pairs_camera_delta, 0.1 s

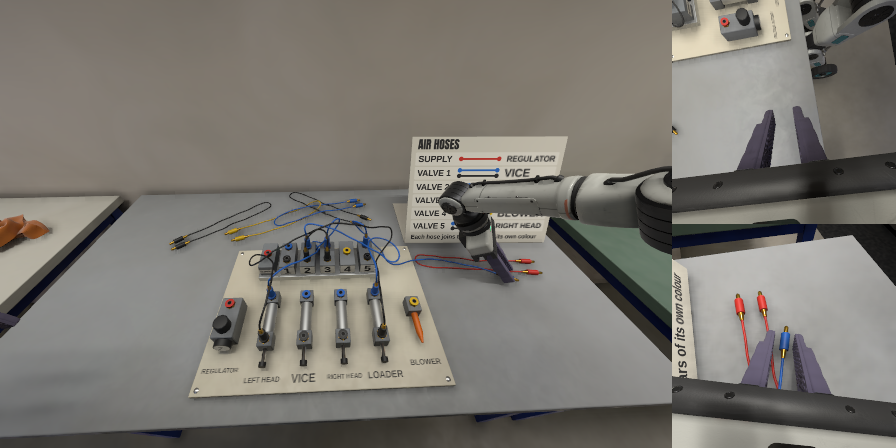R 441 125 580, 65 71 28, -41 63 -66, 27. L -466 148 299, 34 69 64, 1 68 -73, 27. Base. Head -1 44. Camera 512, 0 -72 -69

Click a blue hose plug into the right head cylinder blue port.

R: position x=+1 y=+5 z=+3 rotation rx=+0.1 ry=-0.1 rz=+0.0 | L: position x=+0 y=+0 z=+0 | base forward=+0 left=+0 turn_left=+0.0
